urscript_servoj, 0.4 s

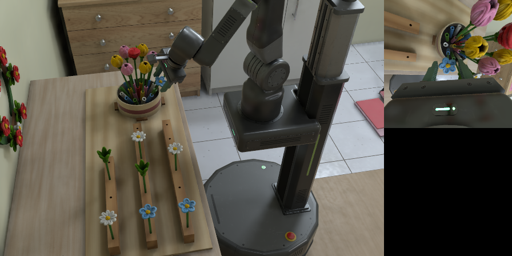R joints -19 11 127 -48 37 36, 415 -32 165, 36 -35 -87, 26 -85 45, 50. Torso joints 436. Base. Camera 505 1095 1030, -12 -71 -69, -98 17 0
servoj([-0.3257, 0.2002, 2.2106, -0.8297, 0.6516, 0.6321])
rq_move(139)
set_torso([0.436])
set_base([0.000, 0.000, 0.0000])

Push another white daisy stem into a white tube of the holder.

servoj([-0.4270, 0.1090, 2.1545, -0.6661, 0.8018, 0.5176])
rq_move(123)
set_base([0.000, 0.000, -0.0001])
